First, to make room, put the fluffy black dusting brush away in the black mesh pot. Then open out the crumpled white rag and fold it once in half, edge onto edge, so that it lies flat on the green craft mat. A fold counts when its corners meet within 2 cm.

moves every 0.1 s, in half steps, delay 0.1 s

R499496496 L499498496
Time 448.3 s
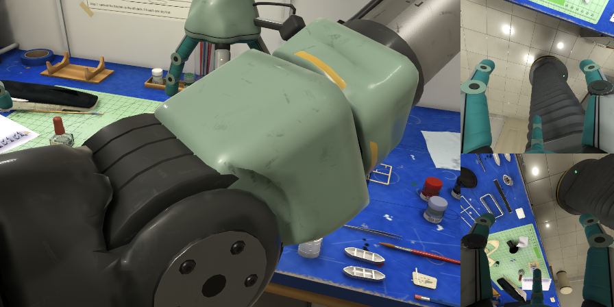C533 R499563376500600500413500451142t500418647i571541647m429541647e560504341 L411562361500600500586500550142t500582647i571459647m429459647e361503311

R499500496 L499502496
R501512496e497514504 L499512496e504516503
R500528498e498530502 L498528498e504532503
R500544498e497546504 L500544498e504548503
R498554498e497552504 L500554498e501556504
R498554498e499552504 L501554496e501556504
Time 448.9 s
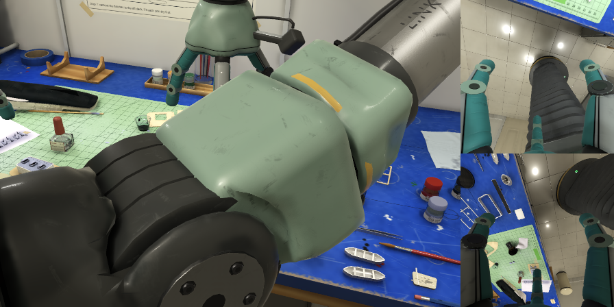C533 R499569376500600500413500451142t500418647i571541647m429541647e560512342 L411569361500600500586500550142t500582647i571459647m429459647e361510311

R499548496e497550504 L499550496e502554502
R501546496e498550502 L499548496e502552502
R501544496e498548502 L499546496e504552503
R501546496e498548502 L501546496e504552503
R498544498e498546502 L500544498e504550503
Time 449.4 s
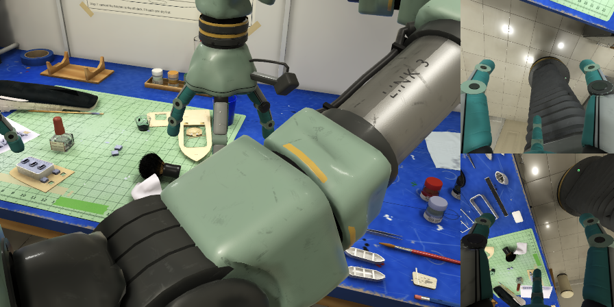C533 R499582376500600500413500451142t500418647i571541647m429541647e560524342 L411581360500600500586500550142t500582647i571459647m429459647e361522311

R498544498e497546504 L498544498e504550503
R498542498e497546504 L498542498e504548503
R501542496e498546502 L499542496e502548502
R501538496e498542500 L501538496e504544501
R501526496e496534499 L501526496e506536499
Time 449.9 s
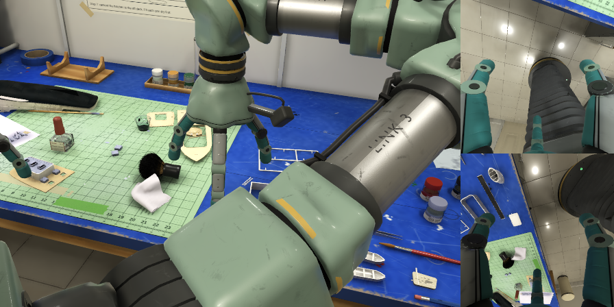C533 R499593376500600500413500451142t500418647i571541647m429541647e560534342 L411592360500600500586500550142t500582647i571459647m429459647e361533311

hold
L498500498
hold
hold
hold
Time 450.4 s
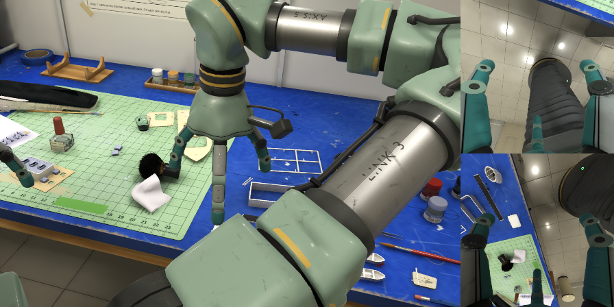C533 R499595376500600500413500451142t500418647i571541647m429541647e560537341 L411594361500600500586500550142t500582647i571459647m429459647e361535311

hold
Rt500501499i498499499m502499499
Rt500511503i487492504m513492504
Rt500522506i480488506m520488506
Rt500522505i480488504m520488504
Rt500516503i483491502m517491502
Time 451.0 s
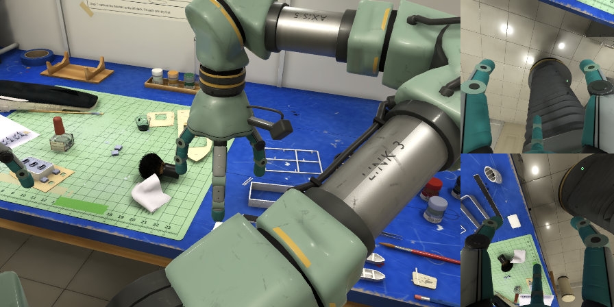C533 R499595376500600500413500451107t500438652i553530652m447530652e560537341 L411594361500600500586500550142t500582647i571459647m429459647e361535311

Rt500510500i488494500m512494500
Rt500508499i491495499m509495499
Rt500507498i493496498m507496498
Rt500510498i494496498m506496498
Rt500512496i494496497m506496497
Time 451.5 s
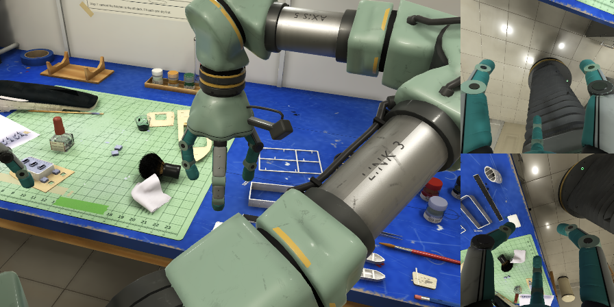C533 R499595376500600500413500451073t500453651i538522650m462522650e560537341 L411594361500600500586500550142t500582647i571459647m429459647e361535311

Rt500511496i494496497m506496497
Ri495497497m505497497
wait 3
R499496496
R499494494
hold
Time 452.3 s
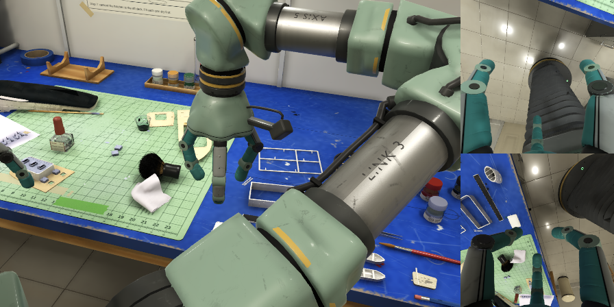C533 R499595376500600500413500451055t500464647i531518646m469518646e560537341 L411594361500600500586500550142t500582647i571459647m429459647e361535311

hold
hold
hold
R500498500500502502500
R503496505499508504500
R508496514498514510500
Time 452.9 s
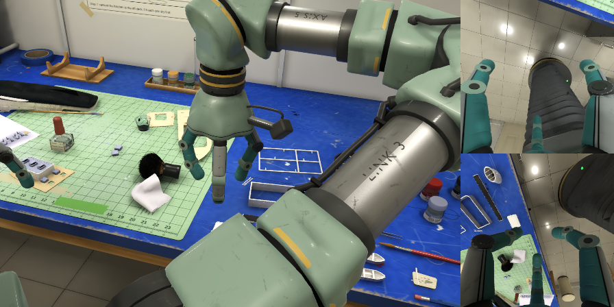C533 R499595376499600500412499452055t500464647i531518646m469518646e561537341 L411594361500600500586500550142t500582647i571459647m429459647e361535311

R514496523497522516500e515524495
R519496534494532521500e520530491
R523498541492540525500e521540494
R528500550491546531500e526554492
R533506556488548534500e525566496
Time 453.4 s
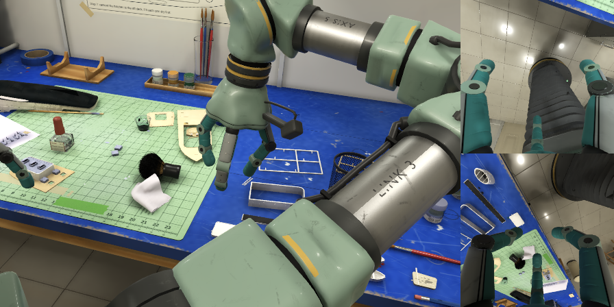C533 R503595385481598497405481477055t500464647i531518646m469518646e566546339 L411594361500600500586500550142t500582647i571459647m429459647e361535311

R534514563483552540500e520574501
R535522567479554541500e515580505
R532530571476556545500
R526538573474554544500
R517546576472552544500e487594526
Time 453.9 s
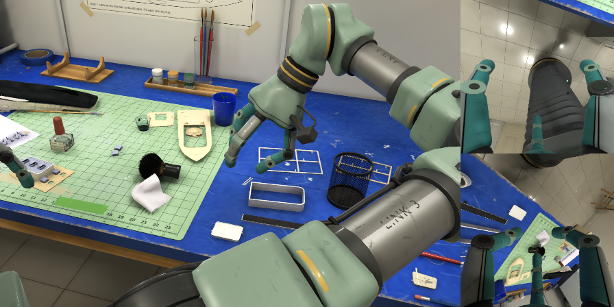C533 R509600401447585497417449523055t500464647i531518646m469518646e569564340 L411594361500600500586500550142t500582647i571459647m429459647e361535311

R507554576468548541500e477594539
R493558576467546541500e464592546
R478556577465542539500e452578553
R467554575466536535500e441570557
R459548572469532529500e437554560
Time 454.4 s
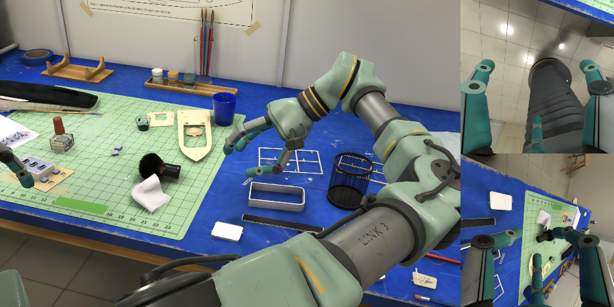C533 R507613420422563499451440563055t500464647i531518646m469518646e561583350 L411595361500600500586500550142t500582647i571459647m429459647e361535311

R452540567472528523500e433544557
R448532564474524520500e427534556
R445522558477522516500e429522557
R448514552480518513500e430510551 L501498496
R452506542482516509500e440500544
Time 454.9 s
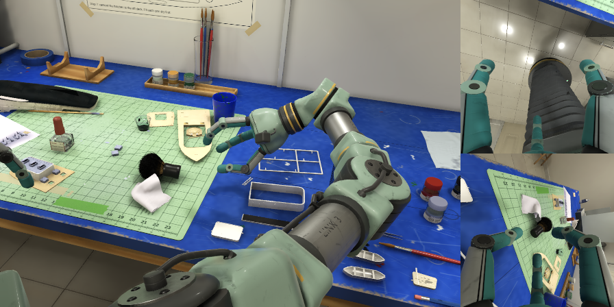C533 R495620435413550503473449582055t500464647i531518646m469518646e546590363 L411594361500600500586500550142t500582647i571459647m429459647e361535311

R459502536487512506500
R465498528489510504500
R474496520493508503500
R482494513496506501500
hold
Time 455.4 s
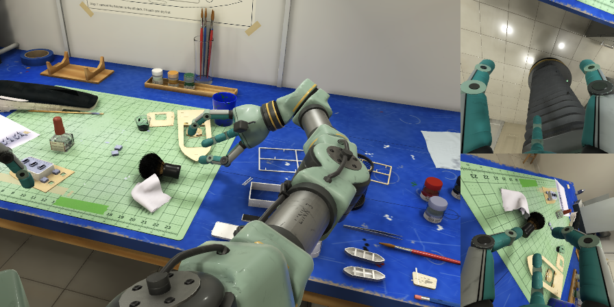C533 R488621442412547505481456588055t500464647i531518646m469518646e538589368 L411595361500600500586500550142t500582647i571459647m429459647e361535311

hold
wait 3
R497496493
hold
R497494493
hold
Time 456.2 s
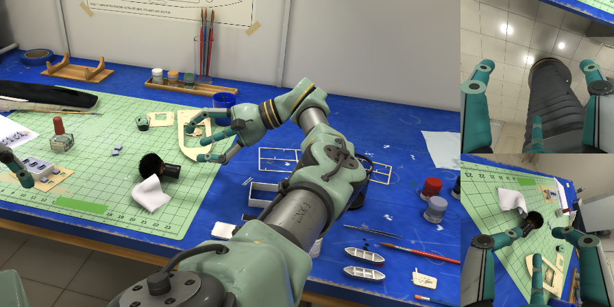C533 R488620443412547506482456588055t500464647i531518646m469518646e537589369 L411595361500600500586500550142t500582647i571459647m429459647e361535311

hold
hold
R495508495
R490520496500500502500t500505499i494497499m506497499
R482538497t500502500i499499500m501499500
R476550498t500506498i493496498m507496498
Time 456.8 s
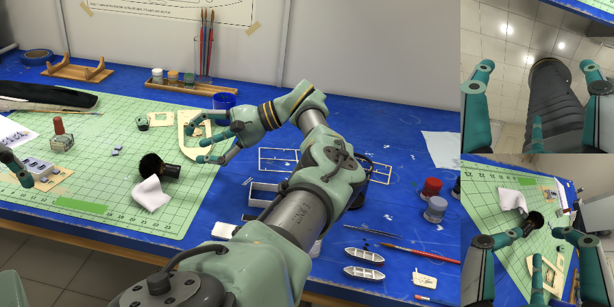C533 R487623443412547505482456588050t500466646i529516646m471517646e535591369 L411595361500600500586500550142t500582647i571459647m429459647e361535311

R470552499t500499501i501501501m499501501
R468550498
R466542498
R466536496t500499500
R464526496
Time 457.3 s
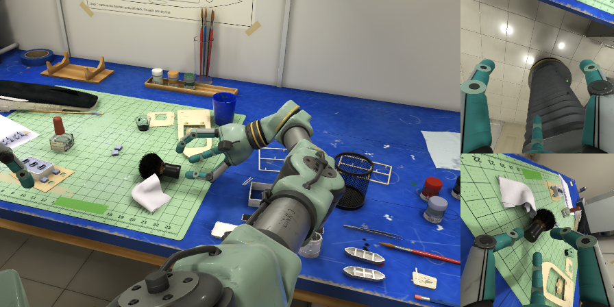C533 R480635444412546505482456588051t500466647i529517647m471517647e529597371 L411595361500600500586500550142t500582647i571459647m429459647e361535311

R466516496
R468506497
R474502496
R483500495
R493498495
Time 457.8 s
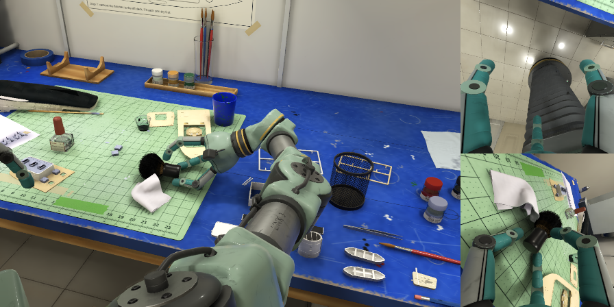C533 R473639444412547505482456588051t500466647i529517647m471517647e526599371 L411595361500600500586500550142t500582647i571459647m429459647e361535311

hold
hold
Rt500505500i495497500m505497500
hold
Rt500505500i495497500m505497500
Rt500505500i495497500m505497500
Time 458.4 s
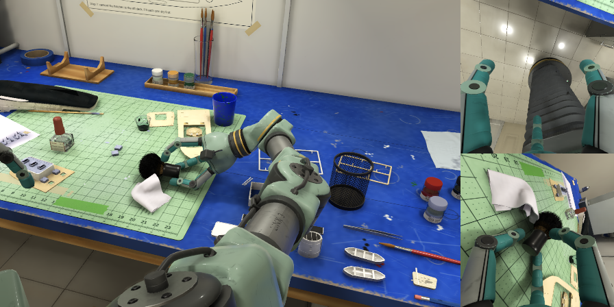C533 R473639444412547505482456588042t500470647i525515647m475515647e526599371 L411595361500600500586500550142t500582647i571459647m429459647e361535311

Rt500505500i495497500m505497500
Rt500505500i495497500m505497500
Rt500501500i495497500m501499500
Ri495497500
Ri495497499
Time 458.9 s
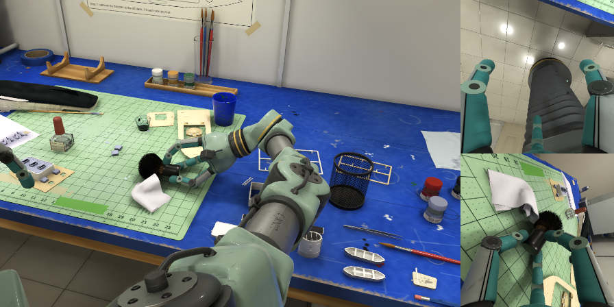C533 R473639444412547505482456588032t500474647i518511647m479513648e526599371 L411595361500600500586500550142t500582647i571459647m429459647e361535311

Rt500505498i496498498m507496497
Rt500510496i491495495m513493494
Rt500512496i489494494m515492494
Ri489493494m513492494
Rm513491494
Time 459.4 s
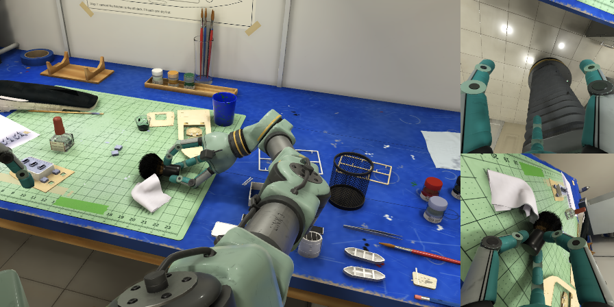C533 R473639444412546505482456588029t500476646i517510647m480513647e526599371 L411595361500600500586500550142t500582647i571459647m429459647e361535311

Ri488493494
Rm513490493
Rt500511496m514490493
hold
R499488494i487492493
R501474494t500512495m515489492
R507452495500500498500
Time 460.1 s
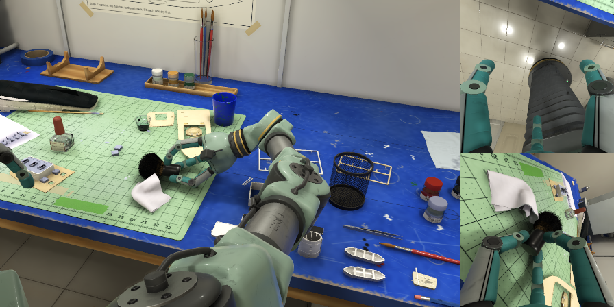C533 R473638444412546505482456588028t500476647i516509646m480513647e527599371 L411595361500600500586500550142t500582647i571459647m429459647e361535311

R513428494503498496500m516489492
R530412491506494489500t500513495i490494495m516488492
R555408489510488477500
R582412486512482464500t500514494i489494494m516487491
R602416483516476454500
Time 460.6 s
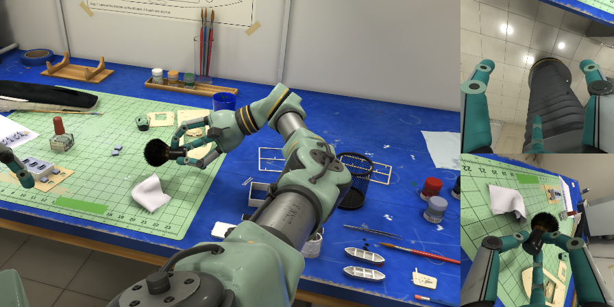C533 R480622443416555503474455585026t500476647i514508645m481513647e534587371 L411595361500600500586500550142t500582647i571459647m429459647e361535311

R615418481519474449500m516486491
R619420480519472447500
R620424478520472445500
R621430478520472445500
R624440477520472445500
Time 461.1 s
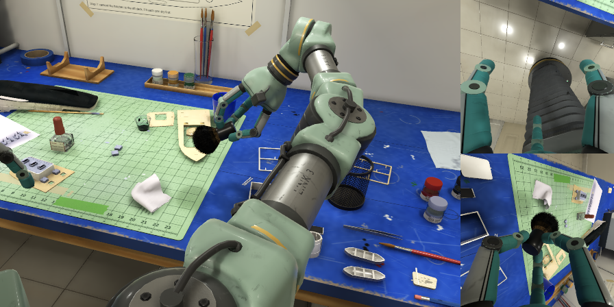C533 R508606440445584499440461570026t500476646i514508645m481512647e537566370 L411595361500600500586500550142t500582647i571459647m429459647e361535311

R628450476520472445500i489494495m515485491
R632462476520472445500
R634476477520472445500
R636486477517472446500
R636494477517474446500
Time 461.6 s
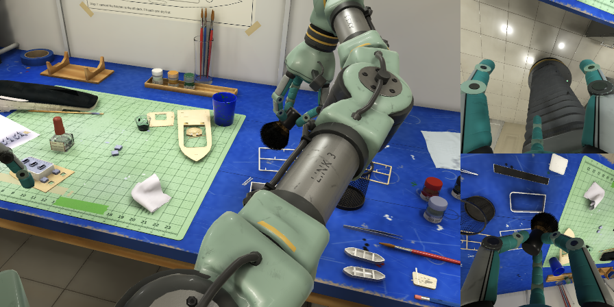C533 R540598435485599506414484549026t500476647i514508645m480512647e547558363 L411595361500600500586500550142t500582647i571459647m429459647e361535311

R628498477517476450500
R615500479516478456500
R590498483514482466500i491495495m515485491
R563498487510488475500
R536498492505492485500
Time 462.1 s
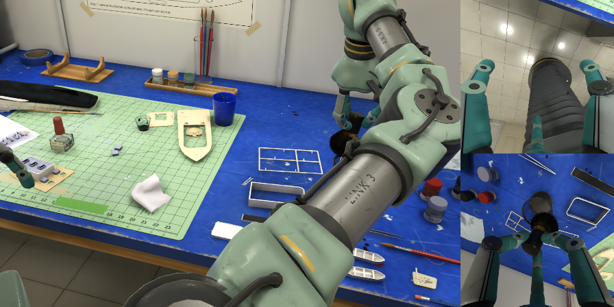C533 R567598432517597518406510533026t500476647i514508645m480512647e559562353 L411595361500600500586500550142t500582647i571459647m429459647e361535311

R515496495
hold
hold
hold
R499506496t499514494i492495496
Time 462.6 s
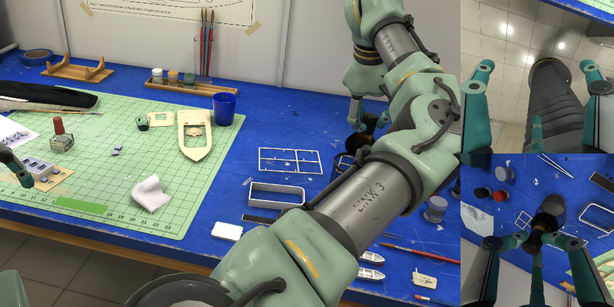C533 R571598431521596519406514531026t500476647i514508645m480512647e560562352 L411595361500600500586500550142t500582647i571459647m429459647e361535311

R499520496
R499542496
R498558498
R498564498t499515494i493495497m515485491
R499560496
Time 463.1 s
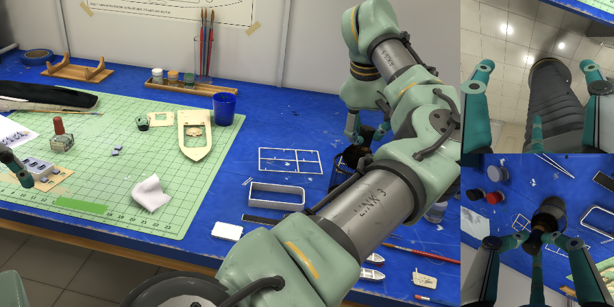C533 R570609431521596519406515531026t500476647i514508645m480512647e561566351 L411595361500600500586500550142t500582647i571459647m429459647e361535311

R499546496502500500500
R499534496
R499526496
R499520496t499513495i496497498m512486492
R498510498
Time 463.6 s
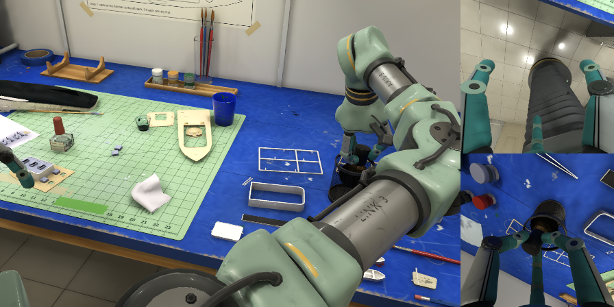C533 R570618431521596520406514531026t500476647i514508646m480512647e563569349 L411595361500600500586500550142t500582647i571459647m429459647e361535311

Rt499511496i498499499m510488494
Rt499511496m511488494
R499496496t499512495m512487493
Rt499512495
Rt499509496i498498499m509491495
Rt500503499i499499500m503497499
Rt500499500i501500500m499500500
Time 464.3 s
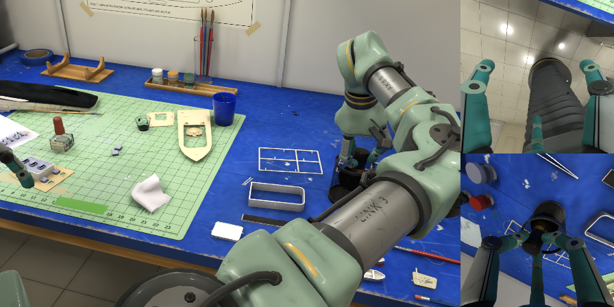C533 R570619431521596520406514531027t500475647i515508646m480512647e563569349 L411595361500600500586500550142t500582647i571459647m429459647e361535311

Rt500498500i502501500m498501500
Rt500497500i503502500m497501500
Rt500496500i504503500m497501500
Ri508505501m497501500
R498496498t500500499
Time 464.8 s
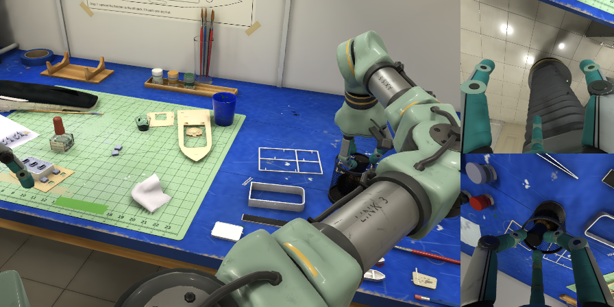C533 R571619431521596520406514531037t500470647i520511646m476514647e563569349 L411595361500600500586500550142t500582647i571459647m429459647e361535311

Ri505503500
Rt500501500
Ri502501500
hold
hold
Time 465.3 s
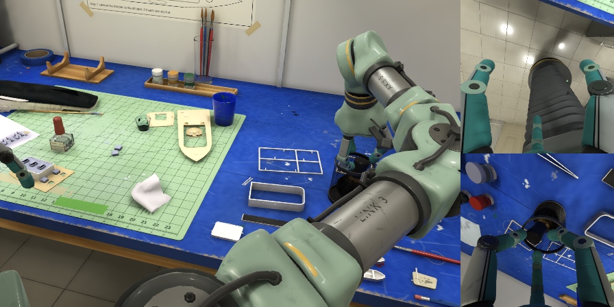C533 R570619431521596520406514531041t500471647i524514646m475514647e563569349 L411595361500600500586500550142t500582647i571459647m429459647e361535311

Ri502501501
hold
R498496498i502501501
R500496500i502501500m500500499
hold
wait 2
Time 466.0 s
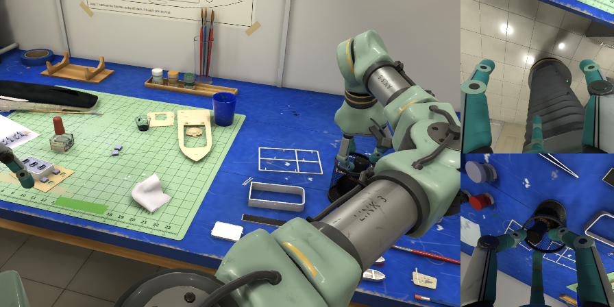C533 R571619432521596520406514531042t500471647i525514646m475514646e563569350 L411595361500600500586500550142t500582647i571459647m429459647e361535311

R499482496t500504500i497499500m503498500
R497464495t500507498i491495497m508495497
R490436496502494500500t500517493i478488490m521488490
R478420498502486502500t500525487i470482481m530483481
R454434498505470507500t500495502i506503503m494503503
R429464498506454511500t500486507m485509509
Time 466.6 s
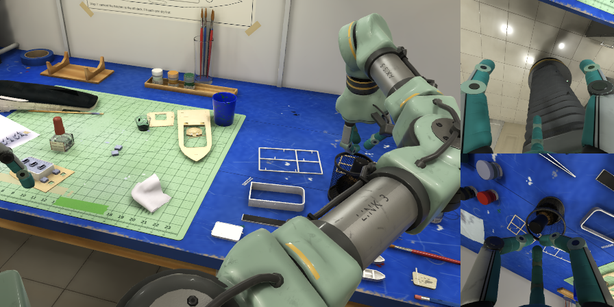C533 R568608432519596522404513526000t500491639i506502637m494502637e562566350 L411595361500600500586500550142t500582647i571459647m429459647e361535311

R415494499509442516500
R407508500509436516500
R402514501511434516500
R402514501511434516500
R402514501511434518500
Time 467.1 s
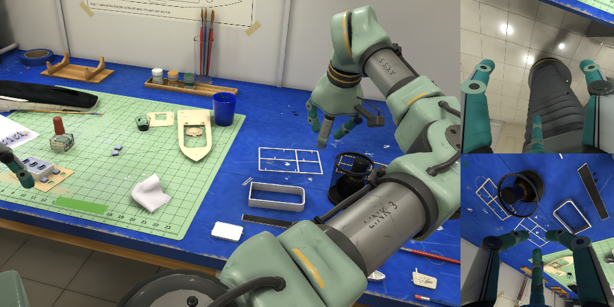C533 R547608433495595532402502479033t500475647i522512646m479512646e565568347 L411595361500600500586500550142t500582647i571459647m429459647e361535311

R402512501509434518500
R402514501509434518500
R402514503511434518500
R402516503511434518500e472494532 Le504502503
R402514503511434518500
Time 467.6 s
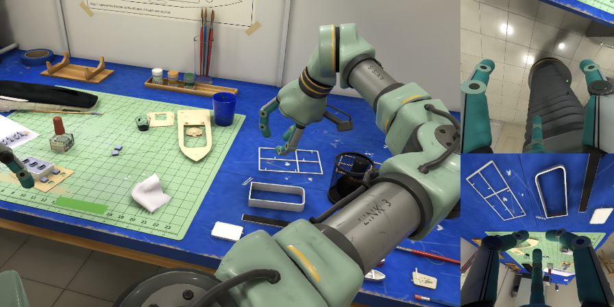C533 R524612434465589529427493432033t500475647i522512646m479512646e562569350 L411595361500600500586500550142t500582647i571459647m429459647e361535311

R402512503511434516500
R402514503511434516500
R402516503511434516500
R402516503511434518500
R402516503509436518500
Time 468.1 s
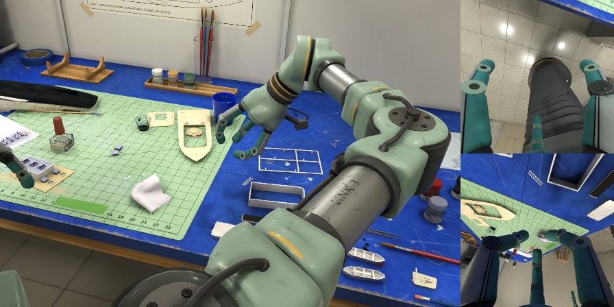C533 R501616435443581511472493404033t500475647i522512646m479512647e550569362 L411595361500600500586500550142t500582647i571459647m429459647e361535311

R402520503509438518500
R409528500509446518500
R417540496509456520500
R433552490504472521500
R446560486501486520500
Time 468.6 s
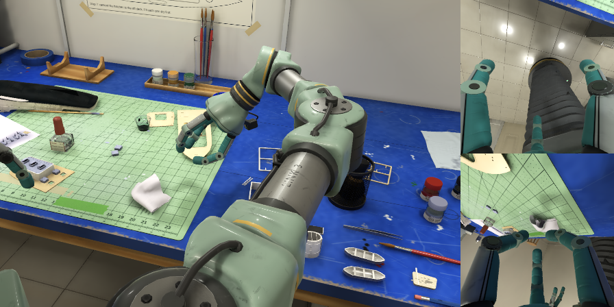C533 R479623436432572489515499401033t500475647i522512646m479512647e531575373 L411595361500600500586500550142t500582647i571459647m429459647e361535311

R462554485499496518500
R474540487498500514500
R487520492
R493506493
hold
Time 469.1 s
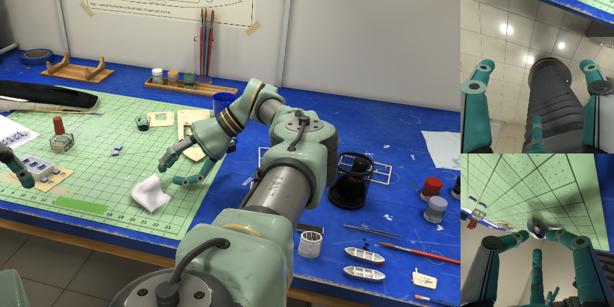C533 R472633434424564485519500402033t500475647i522512646m479512647e529582374 L411595361500600500586500550142t500582647i571459647m429459647e361535311

hold
hold
Rt500488500i495498500m504498500
Rt500476501
Rt500471502m504498500
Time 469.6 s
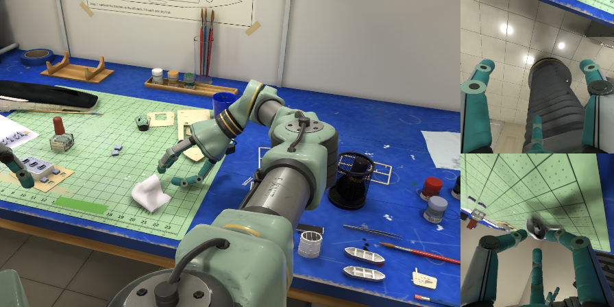C533 R472633434424564485519500402037t500463647i519511646m481511647e529582374 L411595361500600500586500550142t500582647i571459647m429459647e361535311

Rt500471499
Rt500478498
Rt500484498
Rt500490499
Rt500493500
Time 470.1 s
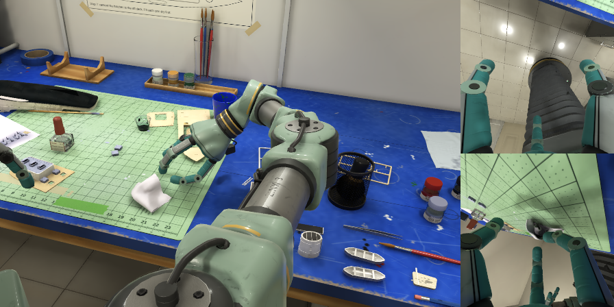C533 R472633434424564485519500402057t500429647i517510646m483510647e529582374 L411595361500600500586500550142t500582647i571459647m429459647e361535311

hold
hold
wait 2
R491498492
R482502489
R474504485
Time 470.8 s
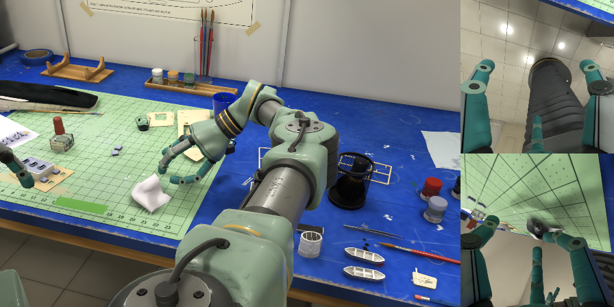C533 R471633433424564485519500402060t500425647i517510646m483510647e529582374 L411595361500600500586500550142t500582647i571459647m429459647e361535311

R472506485502502500500
R472504487
R474502487
R478500488
R482500489
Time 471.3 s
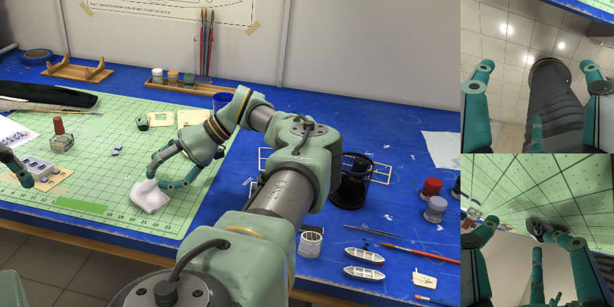C533 R465635431424564486518500402060t500425647i517510646m483510647e530583373 L411595361500600500586500550142t500582647i571459647m429459647e361535311

hold
R495498495
hold
hold
Ri487492496m513492495
Ri486492495m514492494
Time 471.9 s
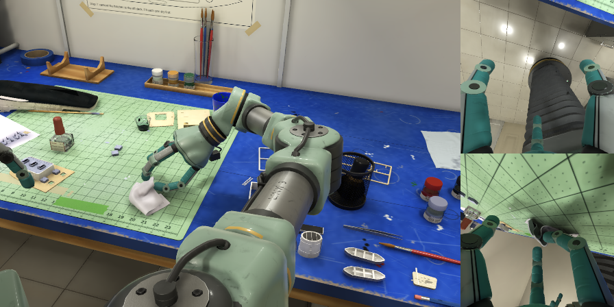C533 R463636431424564486518500402056t500425647i514508646m486508646e530583373 L411595361500600500586500550142t500582647i571459647m429459647e361535311

Ri486492494m514492494
Ri490494495m510494495
hold
hold
hold
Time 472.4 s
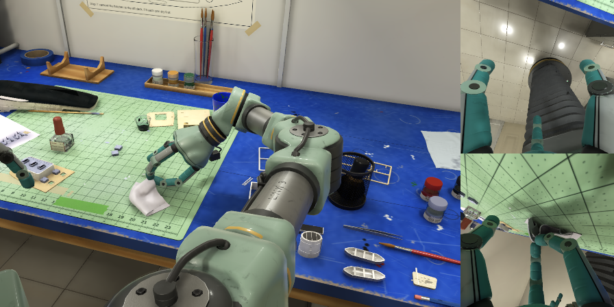C533 R463636431424564486518500402043t500425647i507500643m494500643e530583373 L411595361500600500586500550142t500582647i571459647m429459647e361535311

hold
hold
R495492495501500494500
R491486492502500488500
R482478489504500476500
